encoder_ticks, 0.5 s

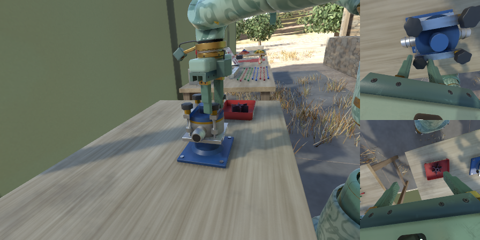R joints 134 53 -97 112 -107 129 -165, 399 -244 369, 0 0 -100, 0 100 0, 110. L joints 97 46 -91 93 -124 107 -8, 526 259 161, 0 0 -100, -34 -94 0, 37. Torso joints 320. Base. Camera 401 707 309, 42 -83 -36, -91 -41 -11
3571,2652,950,3321,826,3511,166,110,3156,2574,1008,3101,634,3266,1961,37,320,0,0,2048

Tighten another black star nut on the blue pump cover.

3571,2653,950,3321,826,3511,166,110,3175,2574,1005,3101,641,3281,1935,42,320,0,0,2048
